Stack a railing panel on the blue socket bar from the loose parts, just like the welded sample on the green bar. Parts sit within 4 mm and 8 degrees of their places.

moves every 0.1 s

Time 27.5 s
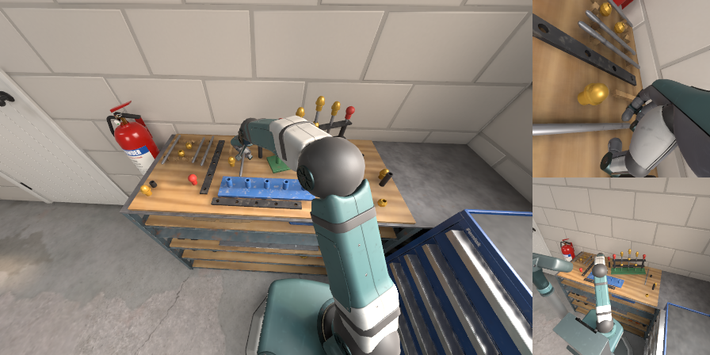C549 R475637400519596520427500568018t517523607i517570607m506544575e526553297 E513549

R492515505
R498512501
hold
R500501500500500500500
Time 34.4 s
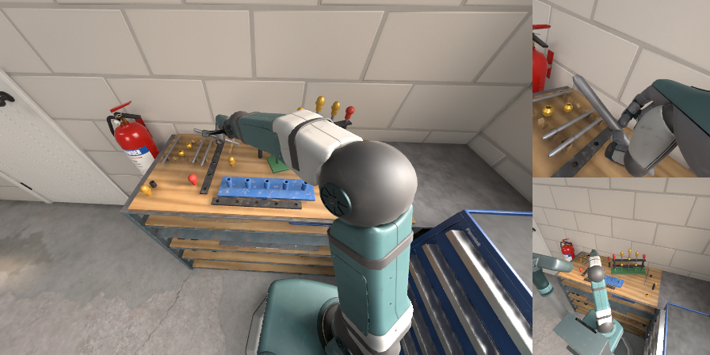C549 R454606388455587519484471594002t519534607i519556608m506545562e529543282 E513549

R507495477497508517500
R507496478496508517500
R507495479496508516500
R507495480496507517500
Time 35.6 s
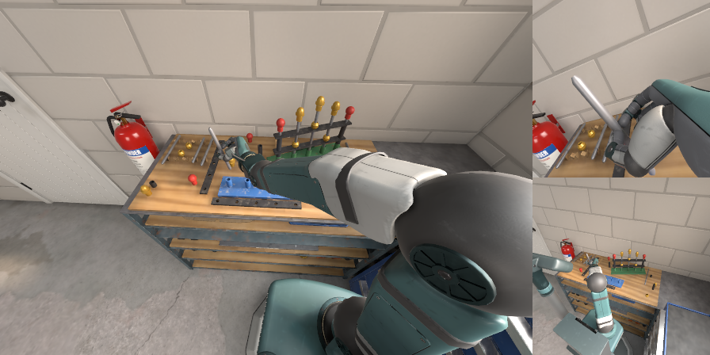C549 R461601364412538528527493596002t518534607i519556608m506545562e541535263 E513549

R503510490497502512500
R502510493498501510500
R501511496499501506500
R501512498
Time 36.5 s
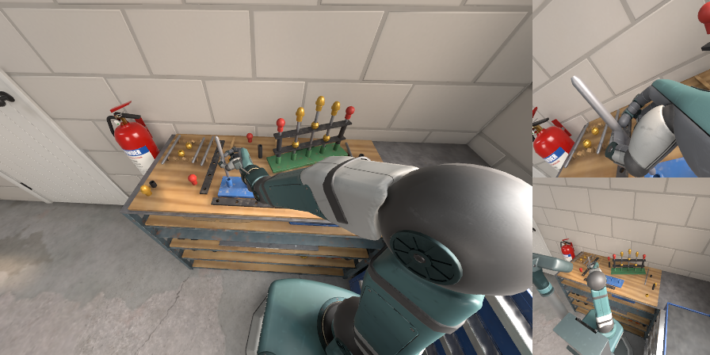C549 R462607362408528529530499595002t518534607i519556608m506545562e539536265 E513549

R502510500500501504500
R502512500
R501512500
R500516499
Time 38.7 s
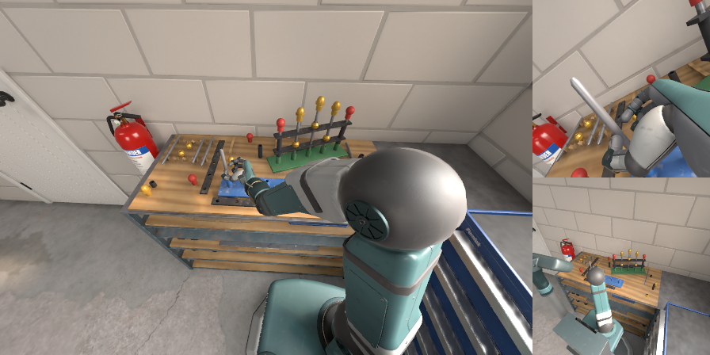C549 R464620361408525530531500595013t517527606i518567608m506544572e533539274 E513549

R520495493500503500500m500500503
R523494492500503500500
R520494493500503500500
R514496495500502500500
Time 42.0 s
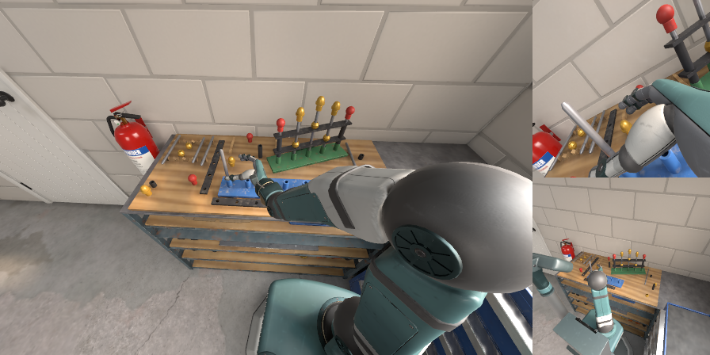C549 R474615358409525535536500593092t516494624i523599625m506603625e540536265 E513549

R478476506503495492500t499513500i500487500m500488500
R468474510504493488500t499514500i500487500m500488500
R463472510505492486500t500514500i500488500m500488500
R462474510507491485500t500512500i500489500m500488500
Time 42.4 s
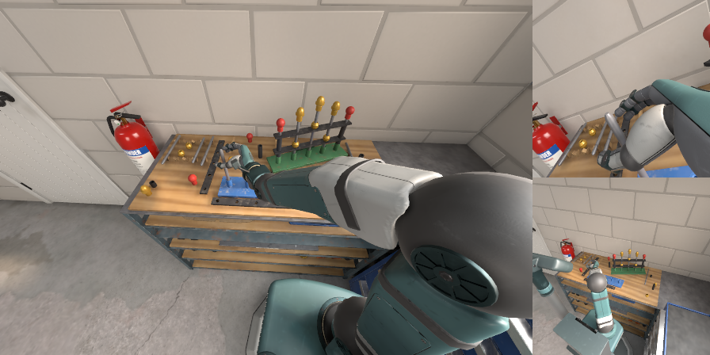C549 R461604361411537528526490596053t515514624i523579625m506585625e541535262 E513549

R463479509507491485500t500503500i500495500m500488500
R465485507508491484500t500502500i500496500m500495500
R468490504508491484500t500502500m500495500
R471495503508491484500t500502500m500499500
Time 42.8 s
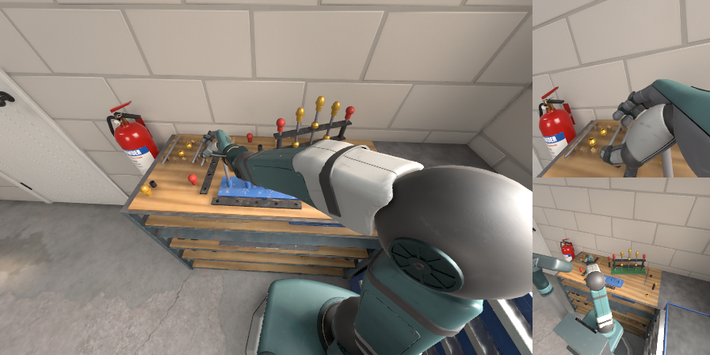C549 R448598364417552522511477597040t515519624i523573625m506575625e537536265 E513549

R473498502508491485500t501506499i500496499m500496499
R475500501508491485500t500502500i500499500m500499500
R475502500509491485500t500506499i500497500m500496499
R476503500509491485500t500498500i500502500m500500501
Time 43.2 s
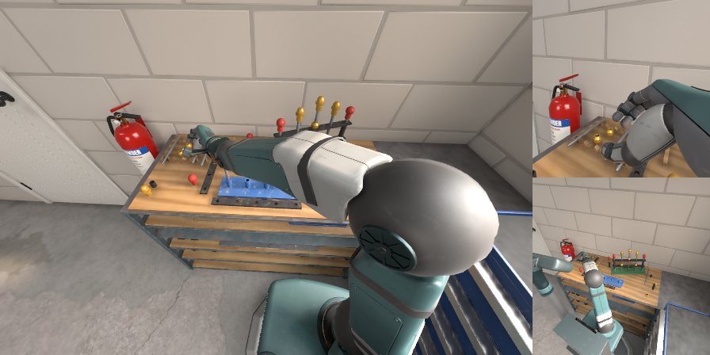C549 R438598365428567519492465593034t515523624i523571625m506573625e532538269 E513549

R477505499509491486500
R478506498509490486500i500502500m500501500
R478507498509490486500
R478507498509490486500
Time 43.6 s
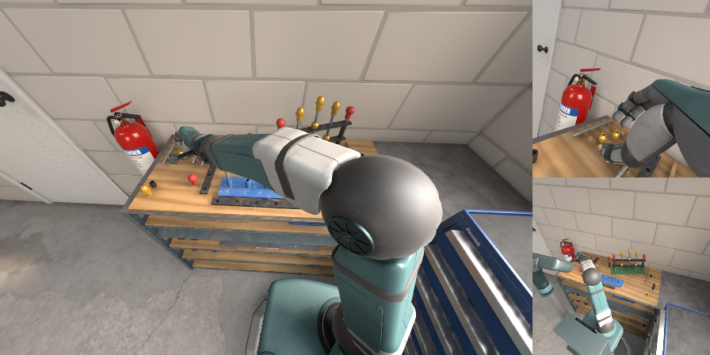C549 R429601365441579519471457585036t515522624i523572625m506572625e527540273 E513549

R479508498509490486500
R479508498509490486500
R478509498509489486500
R478510498509489487500
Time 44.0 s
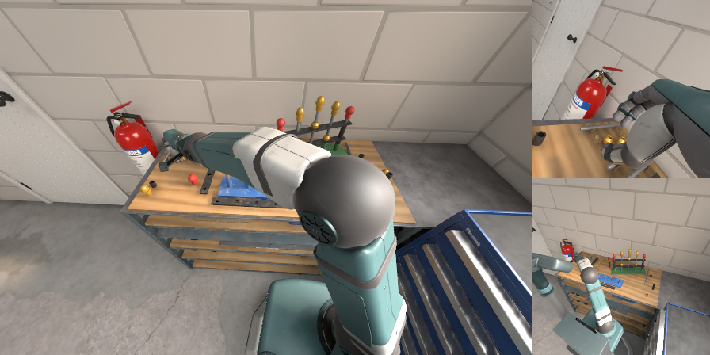C549 R419605364457587523447455572036t515521624i523572625m506572625e521544277 E513549

R478510497509489487500
R478511497508489487500
R478511497508489487500
R478512497509488487500
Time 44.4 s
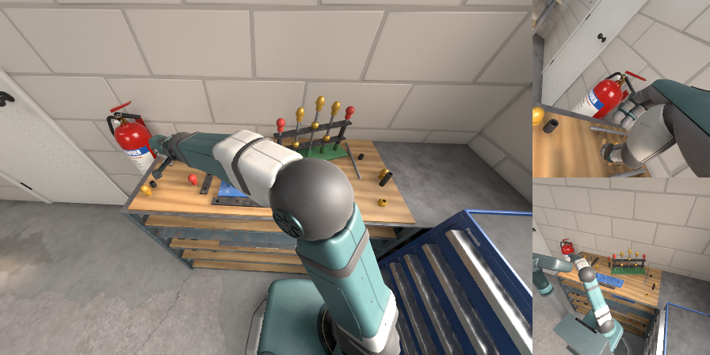C549 R410610363471591529428459556036t515521624i523572625m506572625e514548280 E513549

R478512498509488487500
R477513498508488487500
R477515498507488487500
R477516498507488487500
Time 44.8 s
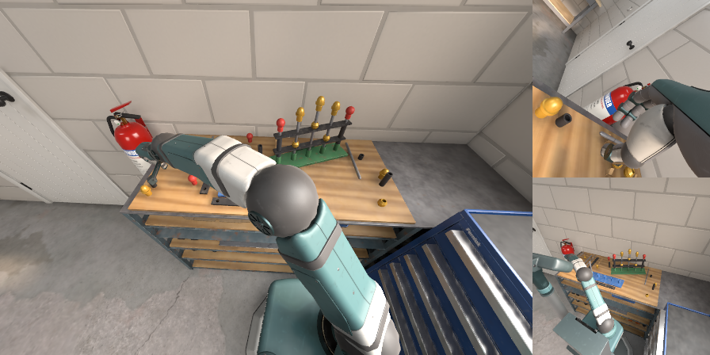C549 R402616363484592536412470537036t515521624i523572625m506572625e505555284 E513549

R477516497507488487500
R476517497507487487500
R476518498507487488500
R476519498507487488500
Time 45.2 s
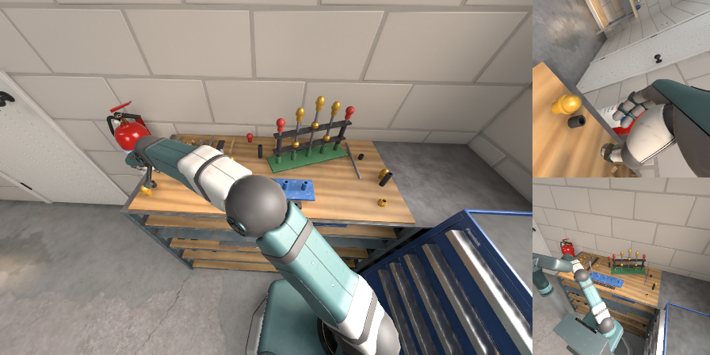C549 R392623362494590543403485517036t515521624i523572625m506572625e496565287 E513549

R477519498506487488500
R481517498505489490500
R486515498504492493500
R492515499502495497500
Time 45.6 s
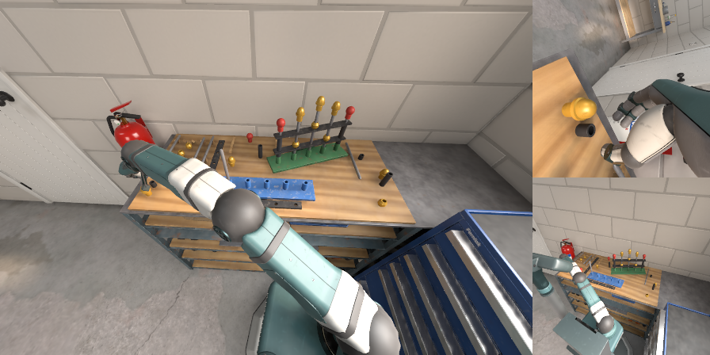C549 R384630362499587549400499501036t515521624i523572625m506572625e488578290 E513549

R497515500501498499500
R500510500
hold
R500500500
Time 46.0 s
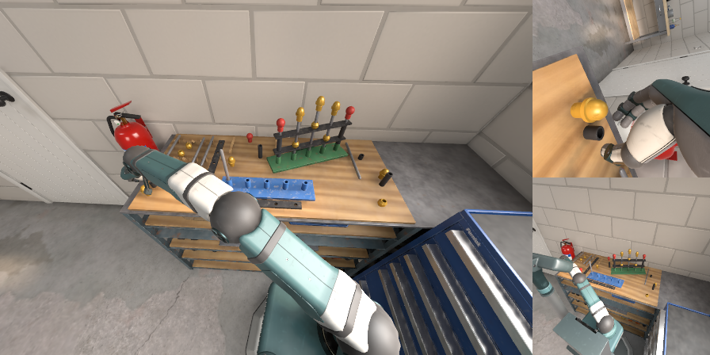C549 R384635362500586550400500499036t515521624i523572625m506572625e487580291 E513549

hold
R500502500
R501509500
R501518499t500504500i500496500m500496500
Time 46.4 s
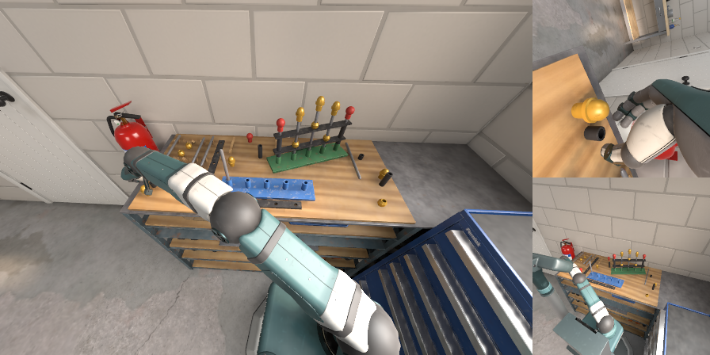C549 R383635362499586550400500499036t515521624i523572625m506572625e486580291 E513549

R501521500
R501517500i500496500m500496500
R501510500t500503500i500496500m500496500
Rt500503500i500496500m500496500
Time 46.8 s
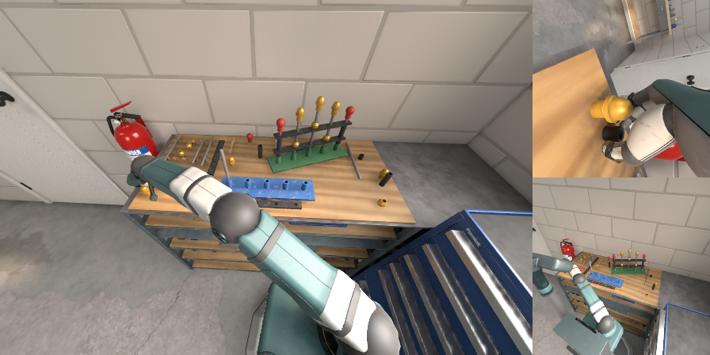C549 R384643362500587550400500499027t515525624i523568625m506568625e486581291 E513549

Ri500496500m500496500
Rt500503500i500496500m500496500
Rt500503500i500496500m500496500
Ri500496500m500496500
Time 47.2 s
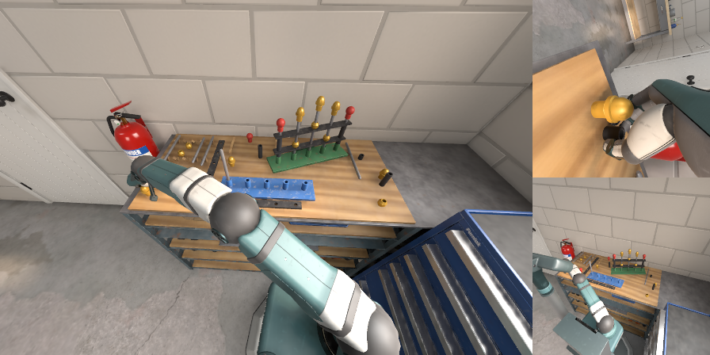C549 R384643362500587550400500499020t516528624i523563625m506563625e486581291 E513549

Rt499498500i500496500m500496500
Ri500496500m500496500
R500498500i500495500m500501500
R500489500i500495500
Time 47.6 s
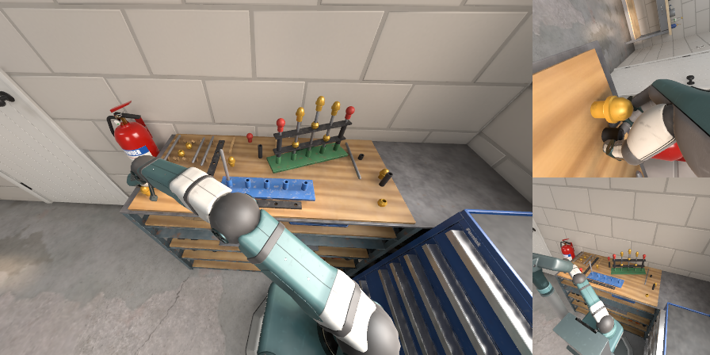C549 R384643362500587550400500499017t515527624i524558625m506559625e486581291 E513549

R501480500i500495500
R506473501500501500500i500495500
R514472502t500502500i500499500m500499500
R526469503500503500500t501507499i499498499m500497499
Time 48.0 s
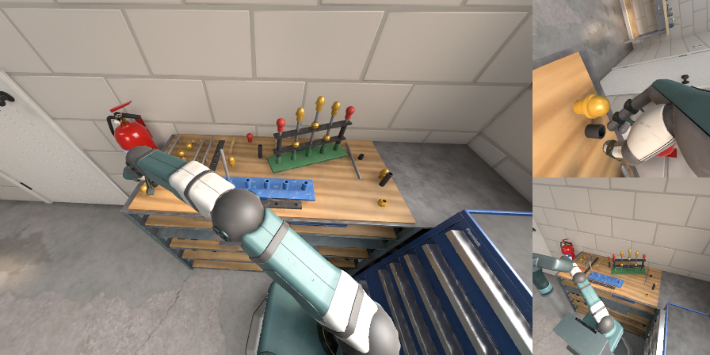C549 R386633362500586550400500500016t515527624i524553626m506562625e489576290 E513549

R537467505500504500500t500505500i500497500m500496500
R544466505500505500500t500505500m500496500
R546467504500505500500t500503501m500496501
R547468502499505500500t500504500m500495500
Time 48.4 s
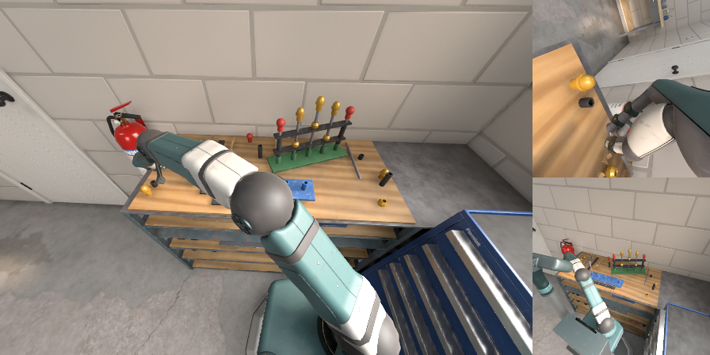C549 R401621364502586550400499505007t515532624i524551626m506558625e501560286 E513549

R548468501499505500500t500504500m500495500
R548468500499505499500t500505500m500495500
R548469498499505499500t500504500
R548469497499505499500t500504500
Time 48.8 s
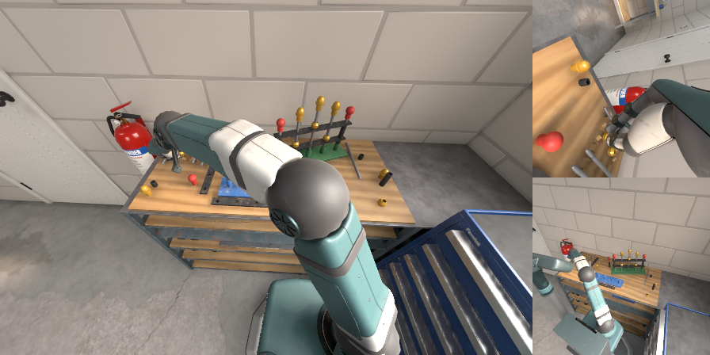C549 R423606363506587550401499514000t515538624i524550626m506551626e515547279 E513549

R548470497500505499500t500505500
R549470497500505499500
R550472496500506499500t500502499i500499499m500498499
R551475496500506499500t500506497i499497498m500496498
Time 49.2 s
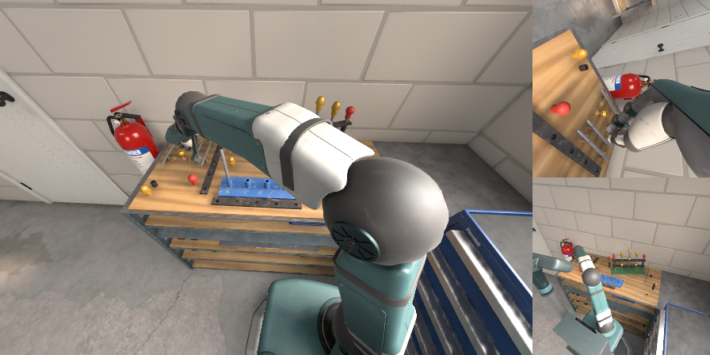C549 R443594361509586549402499521000t515541625i524550626m506551626e529539270 E513549

R549479497500506499500t500503499i499498499m500498499
R542485499500506499500
R533492500500505500500
R520502501
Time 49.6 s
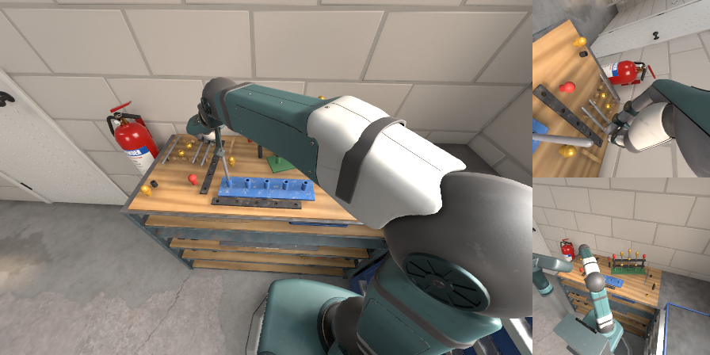C549 R459587360513586549404499527000t515541624i523550625m506550625e539535262 E513549

R510508501500501499500
R504508501
hold
hold
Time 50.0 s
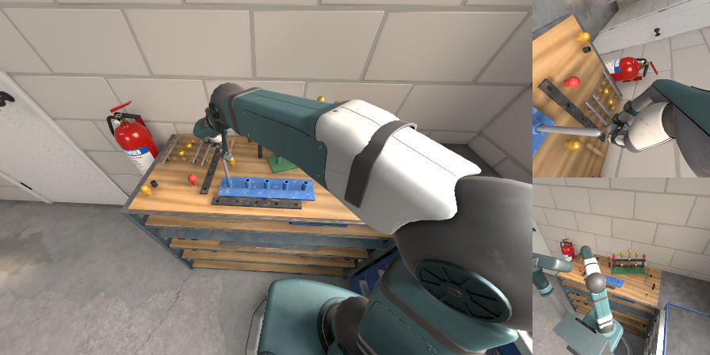C549 R463590360514586549404499529000t515541624i523550625m506550625e540535261 E513549

hold
R499495500
R495490500t500498499i501504500m500504500
R485494499500498500500t500488501i501511501m500515501
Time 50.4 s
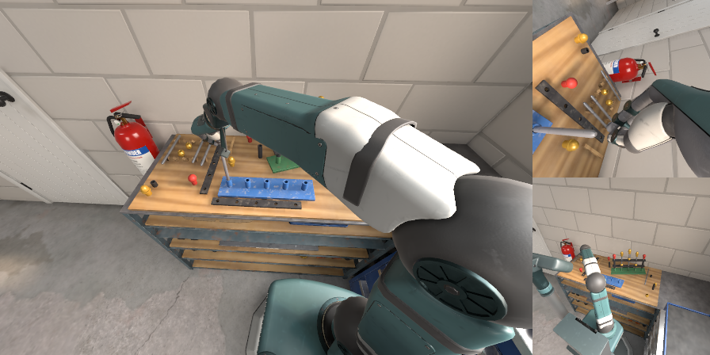C549 R462588360514586549404499529000t515541624i524551625m506551625e540535261 E513549

R474503499499496500500t500481500i500520500m501521501
R462510499499494500500i500516500m500518500
R455515499500493500500i500512499
R452520499500493500500i500506500
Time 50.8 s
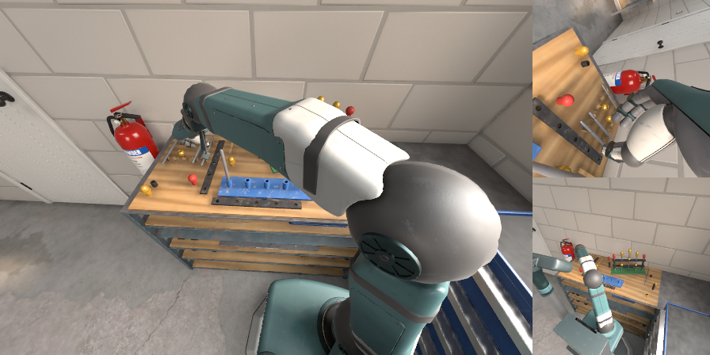C549 R448591360511587549402500522032t515523624i524569625m507571625e532538268 E513549

R451523500500494500500t500498500
R452525501500494500500
R453527501500494500500
R454528500500495501500
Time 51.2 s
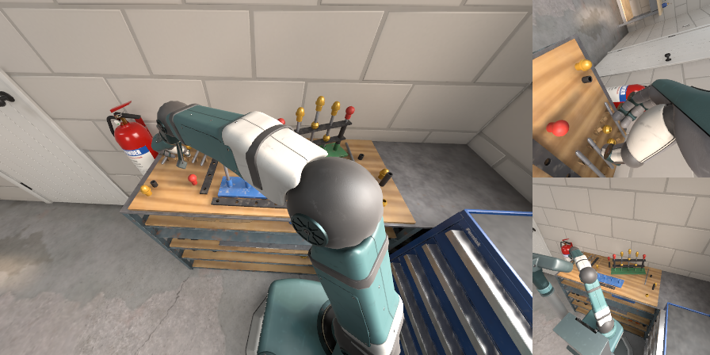C549 R426603361507587549401501512036t515521624i524572626m506572625e519544276 E513549

R454528501501495501500
R454528501501495501500
R455529501500496501500
R455529501500496501500
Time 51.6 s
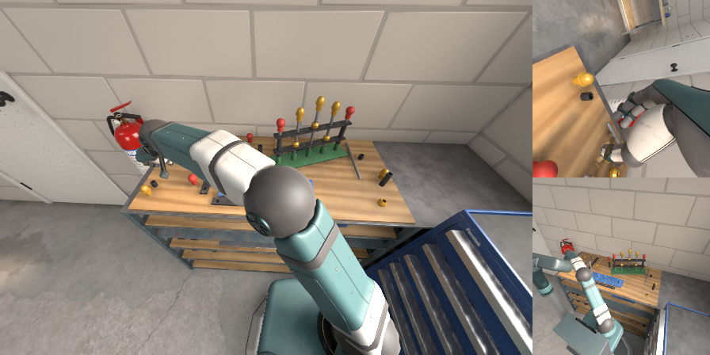C549 R407615362504587549400501506036t515521624i524572626m506572625e506555283 E513549

R455529501501496501500
R457529501501496501500
R460528501500497501500
R467524501500498501500
